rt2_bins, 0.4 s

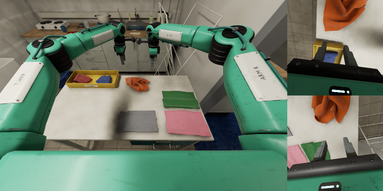R 758 -61 1087, 0 0 -100, 100 0 0, 44. L 786 152 1086, 0 -1 -100, -100 1 0, 44. Base. Head 0 52. Camera 133 0 1494, 62 0 -79, 0 -100 0

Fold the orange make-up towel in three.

0 128 128 95 128 128 128 153 128 128 95 128 128 128 153 128 128 128 128 128
